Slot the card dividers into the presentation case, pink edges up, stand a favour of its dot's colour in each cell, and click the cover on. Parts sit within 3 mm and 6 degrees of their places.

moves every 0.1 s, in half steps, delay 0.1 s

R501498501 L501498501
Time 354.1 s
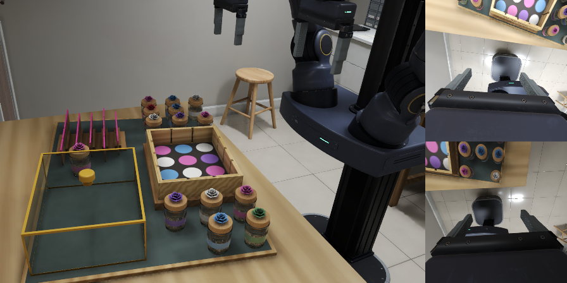C529 R514573529500600500455500589110e562507591 L558563451500600500455500589110e635506460

B502500496
B508498485
B516496471
B524494457
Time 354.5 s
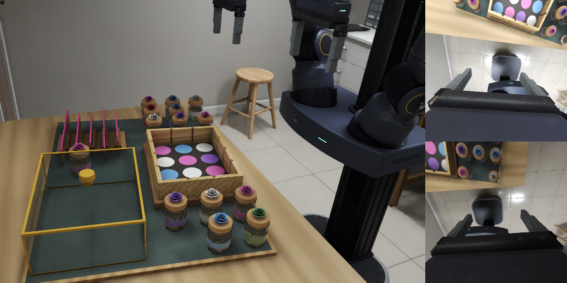C529 R513572532500600500457500590110e561507592 L554563452500600500457500591110e633506460

B531493445
B536491435
B538490429
B540489425
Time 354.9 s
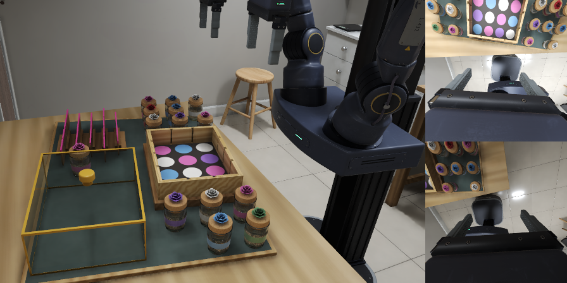C529 R499573548500600500473500596110e558507599 L526563463500600500473500596110e608506457

B540489425
B539490429
B535491435
B530493444
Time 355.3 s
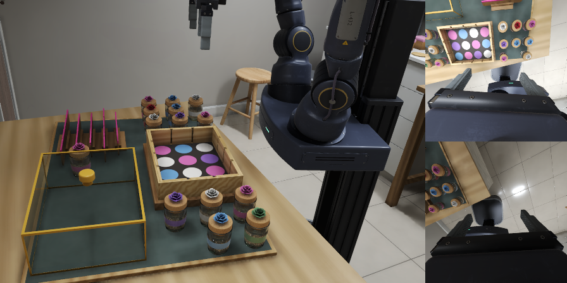C529 R486573572500600500494500600110e555507609 L495563483500600500494500600110e574506460

B523494456
B516496470
B508498486
hold
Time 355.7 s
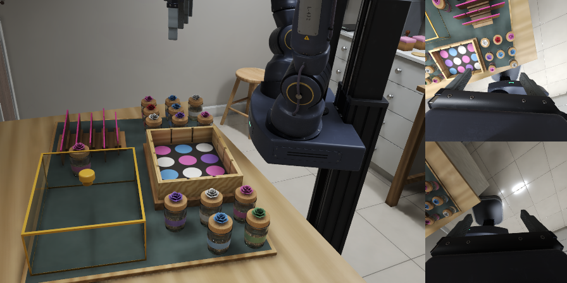C529 R482573587500600500506500600110e555507616 L480563497500600500506500600110e553506465

hold
hold
hold
hold
